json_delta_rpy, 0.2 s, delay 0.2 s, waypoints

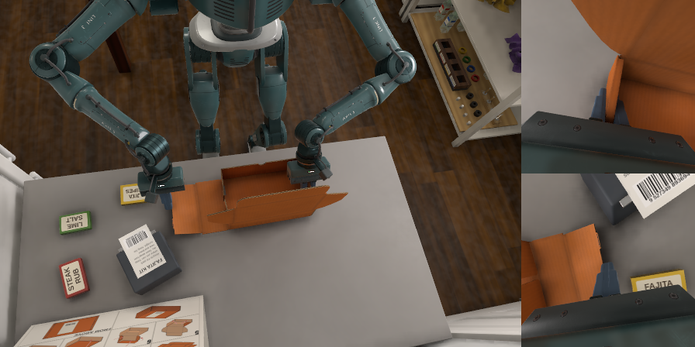R 515 -274 39, 35 1 -94, 2 -100 0, 0. L 549 119 28, 57 2 -82, 2 -100 -1, 9. Base. Camera 850 -157 1035, -36 14 -92, 17 98 8

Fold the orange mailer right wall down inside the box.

{"right": {"position": {"x": -1.4, "y": 16.7, "z": 12.3}, "rotation": {"roll": 1.1, "pitch": 0.1, "yaw": 0.5}}, "left": {"position": {"x": -0.6, "y": -1.7, "z": -6.0}, "rotation": {"roll": 0.6, "pitch": -0.6, "yaw": 0.9}, "grip": 0.00}, "base": {"forward": -0.6, "left": -0.2, "turn_left": 0.0}}
